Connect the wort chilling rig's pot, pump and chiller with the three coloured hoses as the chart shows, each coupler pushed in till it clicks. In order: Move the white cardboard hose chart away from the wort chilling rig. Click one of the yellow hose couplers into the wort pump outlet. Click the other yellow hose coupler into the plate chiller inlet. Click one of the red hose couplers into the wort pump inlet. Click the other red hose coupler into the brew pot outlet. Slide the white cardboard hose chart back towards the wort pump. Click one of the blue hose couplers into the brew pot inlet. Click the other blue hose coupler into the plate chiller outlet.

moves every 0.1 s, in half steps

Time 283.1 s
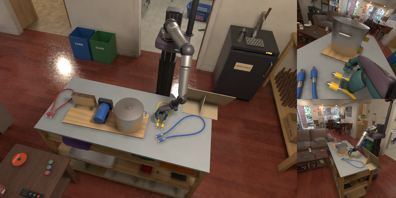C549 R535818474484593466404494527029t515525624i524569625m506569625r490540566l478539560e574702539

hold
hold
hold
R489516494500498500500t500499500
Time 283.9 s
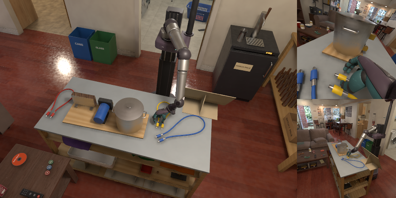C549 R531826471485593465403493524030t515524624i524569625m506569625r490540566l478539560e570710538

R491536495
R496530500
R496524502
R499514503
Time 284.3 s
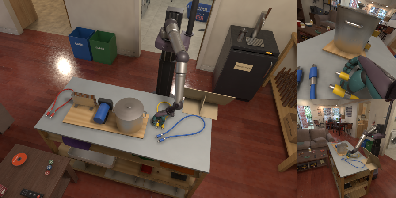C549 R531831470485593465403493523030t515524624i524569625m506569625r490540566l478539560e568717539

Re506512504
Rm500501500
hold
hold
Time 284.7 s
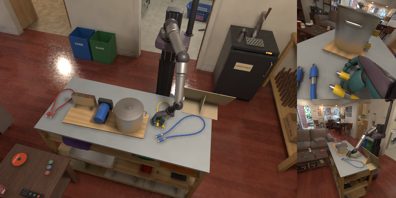C549 R531831470485593465403493523030t515525624i524569625m507570625r490540566l478539560e569717539

hold
R497500503t500504500i500496500m500496500
hold
R499498503m500495500
Rt500504500i500496500m500495500
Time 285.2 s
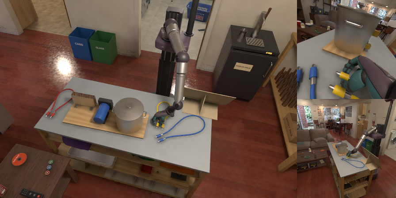C549 R531831470485593465403493523023t515528624i524565625m507567625r490540566l478539560e569717539

Ri500496500
Rt499503500i500496500m500495500
Rt499499500i499500500m499495500
Ri499500500m499500500
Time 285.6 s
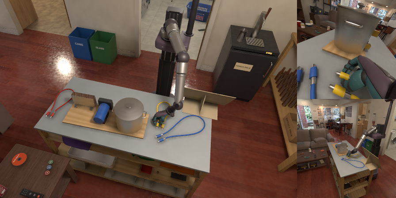C549 R531831470485593465403493523018t515529624i524562625m507563626r490540566l478539560e569717539

R499500503t501512497i499495499m499496498r500500499l501500499
Rt503524492i499489497m499491496r500500497l501500497
Rt504531488i498485495m499486494
Rt503528488i497485494r500500497
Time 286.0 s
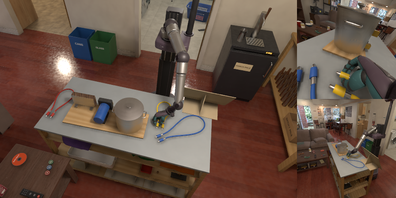C549 R531831470485593465403493523015t515532624i524562625m506563625r490540564l479539557e569717539

Rt503528488i497484494m500485493r500500497l500500498
Rl501500498
Rr500500497l501501498
Rt502521493i498487496m499489496r500500497l500501498
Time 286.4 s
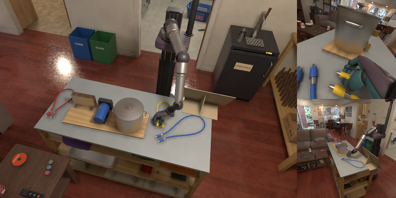C549 R531831470485593465403493523014t515533624i523562625m507562625r490540561l479540555e569717539

Rt502519493i498488496m499490496l500500498
Rr500501497l500500498
R499496503t502524491i498486495m499487495l500501498
R495480504t503527489i498484494m499486494
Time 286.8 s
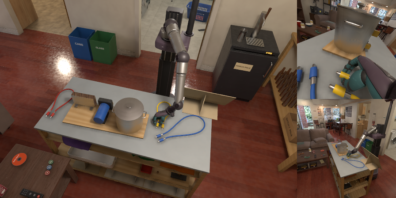C549 R531831470485593465403493523015t515532624i523562625m506562625r490541557l479540552e569717539

R491460510499498498500t502525490i498485494m499487494r499501499l500501499
R478448537500498494500t502520493i499489496m500490495l500501499
R466448570503498486500r500501499
R470462605505498481500i498489496r500502499
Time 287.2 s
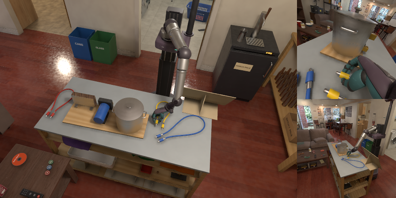C549 R528824475488593465403496522015t515532624i524561625m507562625r490541556l478542551e570705538

R479476628505498476500t502523492i498487496m499488495e518408506
R485490638505498481500t502526490i497486495m498487494
R480494636503500486500t503529488i497485494m498486493
R470498616t503526489i497486494m499487494
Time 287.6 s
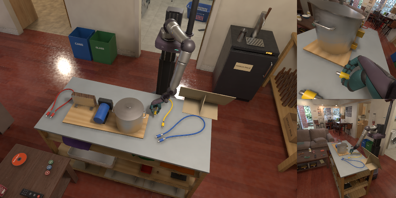C549 R526822496500594467402507521015t515532624i523561625m506562625r490543556l478542551e575692540

R461498590498502496500t502520493i499489496m500490496
R466498555i499489496
hold
hold
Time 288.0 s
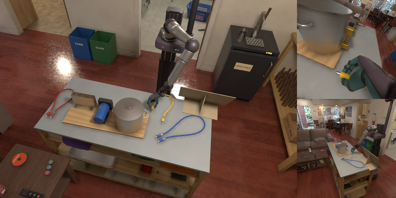C549 R521822508501594466403509522015t515532624i524561625m506562625r490543556l478542551e582693542

hold
R499498503
hold
B500496500
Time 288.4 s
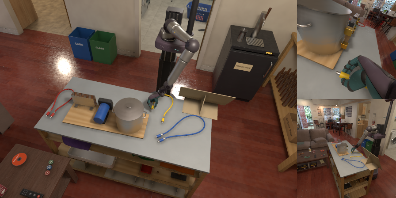C549 R521822508501594466403508522015t515532624i524561625m506562625r490543556l478542551e582693542

B499484501
B499468503
B499456503
B499451503
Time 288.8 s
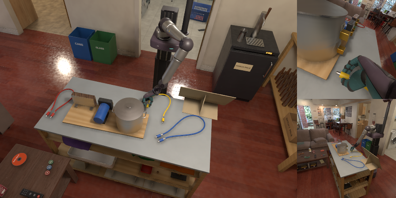C549 R507822512501594466403508521015t515532624i524561625m506562625r490543556l478542551e571693545

B499456503
B499468503
B499485501
hold
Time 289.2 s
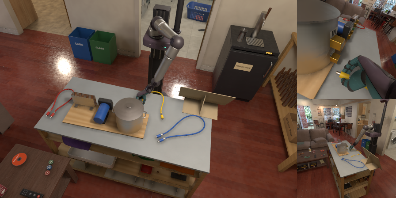C549 R496822515501594466403509521015t515532624i524561625m506562625r490543556l478542551e558693550

hold
hold
hold
hold
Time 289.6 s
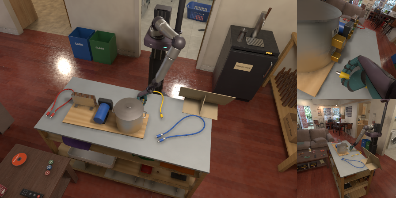C549 R498822515501594466403508521015t515532624i524561625m506562625r490543556l478542551e559693550

hold
hold
hold
R482498509
R462498517
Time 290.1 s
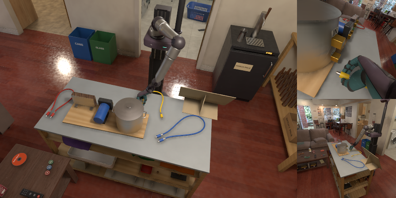C549 R497822515501594466403508521015t515532624i524561625m506562625r490543556l478542551e558693550

R435498537499500498500
R414498554
R395498565497502499500
R383496568497502499500e536610520
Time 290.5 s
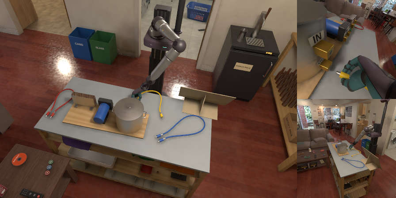C549 R484822522502594466403509521015t515532624i524561625m506562625r490543556l478542551e562701551

R373494559495502498500e505616513
R365494549t501520493i498488496e471608503
R360494543495500498500t501523491i498487495m500489495e441594493
R360496543t501521492m500490495e423584490
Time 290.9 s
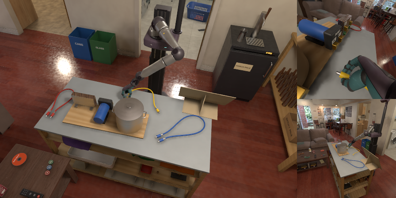C549 R463821531503593464403511522015t515532624i523561625m506562625r490543556l478542551e560720552

R362496542497500497500e409570487
R360494538t501524491i498486495m499489495
R359490530497502499500t502528489i497485494m499488494
R361486519496502500500t502526490i497486495m499489495
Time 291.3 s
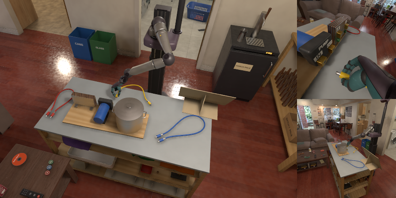C549 R439820538504593463403513522015t515531624i524561625m506561625r490543556l478542551e543730549

R380486500t502528489i497485494m499488494
R403490483497502499500t502529488m499487494e405496493
R437496471m500487494
R466502468i499484494
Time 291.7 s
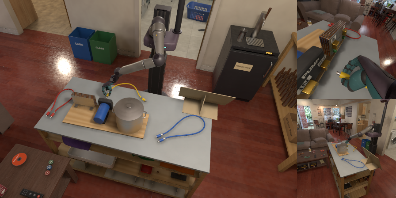C549 R422819536504592461404514522014t515532624i522561625m506561625r490543556l478542551e526730548

R487502477498500501500t502525490i499486495m500488495
Rt501520493i499489496m500491496
Ri498489496m499491496
hold
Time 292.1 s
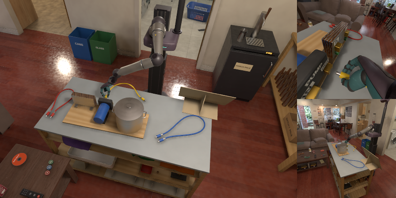C549 R420819533504592461404514522015t515532624i523561625m507562625r490543556l478542551e524729548

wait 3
R501500502
hold
hold
R498500494502500499500
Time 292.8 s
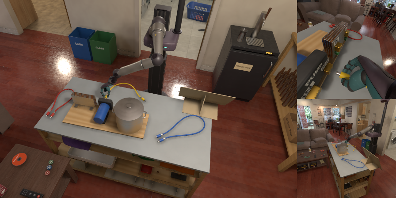C549 R420820533504592461404514522015t515531624i523561625m506562625r490543556l478542551e524729548

R493500488504500499500
R492500480
R491498478
R494498481
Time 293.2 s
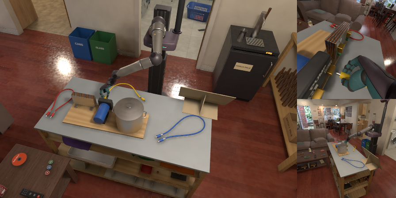C549 R419820529505592462404514523015t515531624i523561625m506562625r490543556l478542551e521727547

R496498484
R497498488
R497498488
hold
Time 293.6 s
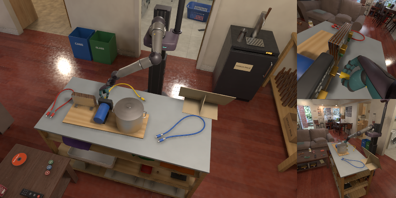C549 R418820527505592462404514523015t514531624i523561625m506562625r490543556l478542551e520726547

hold
Rt503520493
Rt503523491i498487495m500489495
Rt504526490i498486495m500488494
Rt504529488i498484494m499486493
R501500497
R499500492m499487494
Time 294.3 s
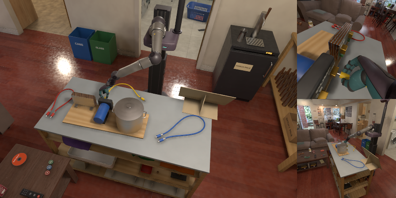C549 R418820527505592462404514523014t514532624i524560625m506562625r490543556l478542551e520726547

R499500487
R498498484
R501498480
R500500478
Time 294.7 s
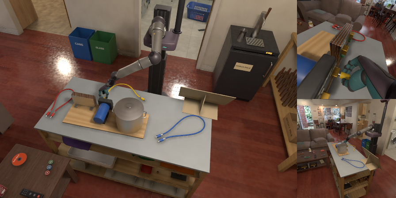C549 R417820525504593462404514523014t513532624i524560625m507562625r490543556l478542551e519725547

R503500481501500508500
R506500483504498520500e534522504
R510500481506498530500t508529488e552532507
R510500481506498536500e555532508
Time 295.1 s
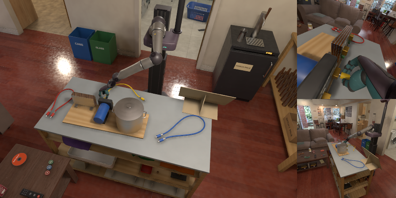C549 R417820525496594465403505524014t512532624i523560625m507562625r490543556l478542551e523727547

R510500481505498541500e545514504
R509502479504498542500e507470491
R509502479505498541500e476440484
R510500477505498541500t505529488i498487495m499486494e464446484
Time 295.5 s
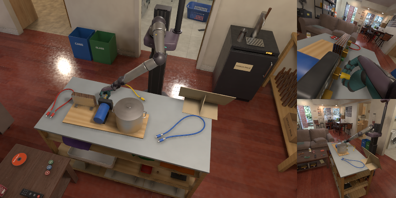C549 R418820524475592469404482523014t512532624i523560625m507562625r490543556l478542551e527726547

R510502477507498540500
R508502477507498540500
R508504482507498534500
hold
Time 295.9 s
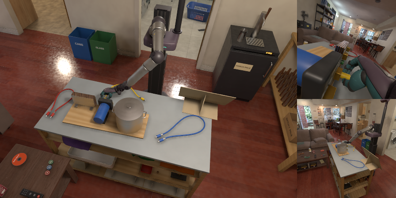C549 R418820523455585473411460522014t512532624i523561625m507562625r490543556l478542551e524723546

R504502488
R503500497
R501500504
R501500508
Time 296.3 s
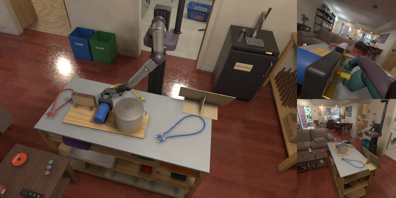C549 R419820523452584473412457521014t513532624i523561625m507562625r490543556l478542551e525725546

R502500510
hold
hold
hold
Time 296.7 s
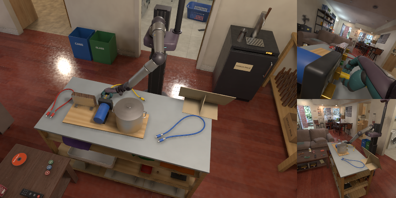C549 R419820523452583473412456521014t514532624i524561625m508562625r490543556l478542551e527726547

R502500506t502522492i498488496m498489495
R501500504t500508498i499496499m499496499
Rt500499500i500501500m500501500
R501500502t500497500i500503500m501503500
Rt500495500i500505500m501505500
R502498506t500490500i500509500m500509499r500498504l500498504
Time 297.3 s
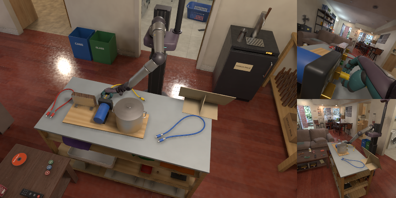C549 R419820524452584473412456521021t514529624i524565625m508566626r490543556l478542551e527726547

R508486514t501492500m499507499r500499504l500499503
R517470521t501496501i500504500m499504500r500498507l501498506e543496500
R526450528t501499500m499500500l500500503e565488500
R530434531r500500504l500500503
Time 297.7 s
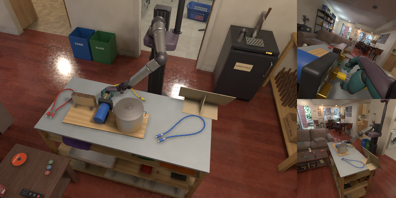C549 R421816526452584473412457521035t515522625i524572626m507572625r490541562l479540556e533725547

R526424528r500500502l500500502
R516424519r500500502
R507444512
Rr500500502l500500501
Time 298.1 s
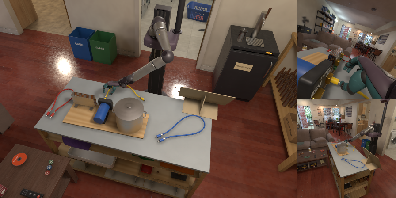C549 R425804529452584473412456521035t515522624i524571626m506572625r490541565l478540558e543720547

R500490504
hold
Rl501499501
hold
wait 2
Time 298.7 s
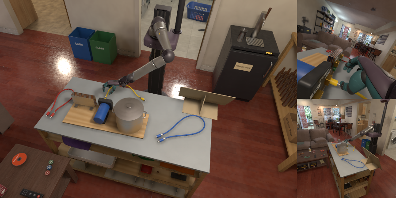C549 R425803530452584473412456521035t515522624i524571626m506572625r490541566l479539560e543720547

Re479472491
Re448444482
Re425422478
Re406410481
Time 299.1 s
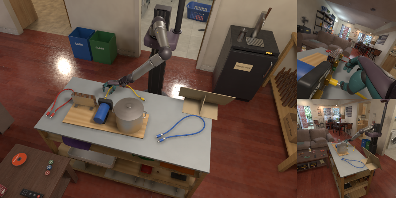C549 R425803530452584473413456521035t515522624i524571626m506572625r490541566l479539560e537712545

Re394414488
Re385418498
Re384424507
Re377438516
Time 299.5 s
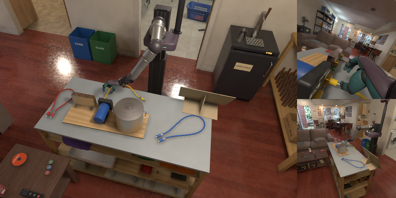C549 R425803530452584474413456521035t515522624i524571626m506572625r490541566l479539560e519698544

R500498500e377444525
Re378454533
Re399470532
hold
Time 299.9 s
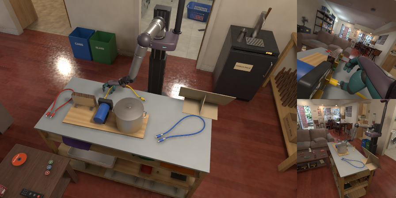C549 R425803530452584474413456521035t515522624i524571626m506572625r490541566l479539560e500690549

hold
hold
hold
hold
hold
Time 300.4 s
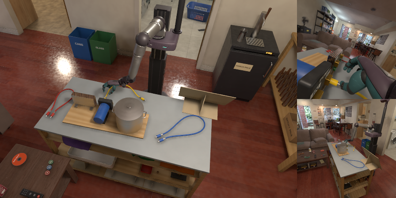C549 R425803530452584473412456521035t515522624i524571626m506572625r490541566l479539560e496689550

B500494500
B500481500
B500465501
B500452501
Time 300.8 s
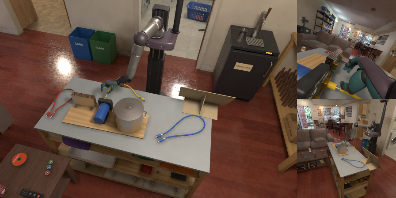C549 R418803531452583473413456521035t515522624i524571626m506572625r490541566l479539560e489689552

B500445501
B500443501
B500447502
B500455502
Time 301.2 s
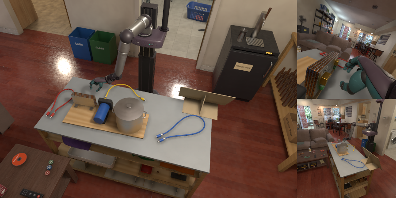C549 R394803537452584473412457520035t515522624i524571626m506572625r490541566l479539560e466689557

B500467501
B500482500
hold
hold
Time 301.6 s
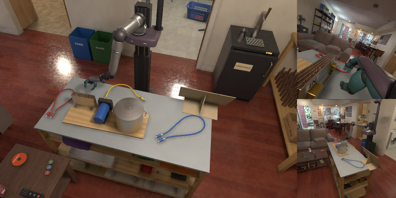C549 R385803539452584473412457520035t515522624i524571626m506572625r490541566l479539560e457689560

hold
hold
hold
hold
